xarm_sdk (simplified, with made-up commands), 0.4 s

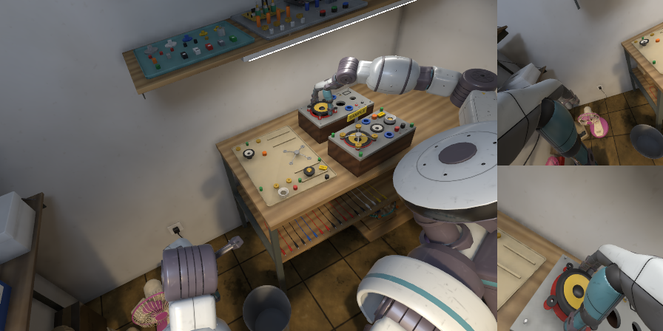R 820 -496 141, 3 3 -100, 95 -31 1, 103, tips 21 -1 154, 33 123 156, 8 121 154. L 514 456 292, 0 0 -100, -100 0 0, 119, tips 21 14 152, 30 -130 154, 6 -130 154. Base. Camera 130 503 944, 59 -42 -69, -69 -71 -16
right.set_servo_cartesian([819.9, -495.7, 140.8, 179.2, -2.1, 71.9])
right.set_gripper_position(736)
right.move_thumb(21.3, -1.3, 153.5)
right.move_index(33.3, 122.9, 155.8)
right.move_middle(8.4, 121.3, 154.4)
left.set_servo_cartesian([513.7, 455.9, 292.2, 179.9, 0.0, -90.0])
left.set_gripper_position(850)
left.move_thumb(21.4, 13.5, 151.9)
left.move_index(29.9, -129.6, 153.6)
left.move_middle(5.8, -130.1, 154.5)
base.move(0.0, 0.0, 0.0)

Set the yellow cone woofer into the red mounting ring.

right.set_servo_cartesian([819.6, -495.4, 134.0, 179.1, -2.1, 71.9])
right.set_gripper_position(629)
right.move_thumb(22.0, 20.8, 154.4)
right.move_index(33.3, 116.2, 157.1)
right.move_middle(8.6, 106.7, 154.2)
left.set_servo_cartesian([513.1, 456.1, 292.4, 180.0, 0.0, -90.0])
base.move(0.1, -0.1, 0.0)
